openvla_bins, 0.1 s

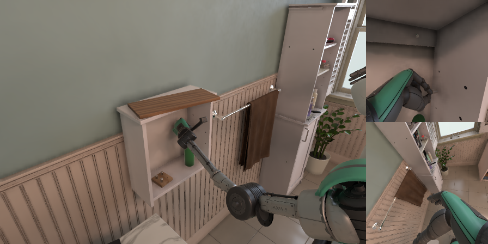R 726 -189 957, -76 38 53, 59 5 81, 96, tips 15 -12 123, 21 106 124, 4 106 125, -13 107 122, -28 104 102. L 30 31 1105, 35 22 91, 62 67 -40, 0, tips 11 -40 122, 20 -49 124, 6 -44 68, -10 -41 61, -22 -40 55. Camera 704, -2 -89 -45

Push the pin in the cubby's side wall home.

127 128 128 128 128 128 255 128 128 128 128 128 128 128 128 128 128 128 128 128 128 128 126 129 126 128 128 128 0 128 128 128 128 128 128 128 128 128 128 128 128 128 128 128
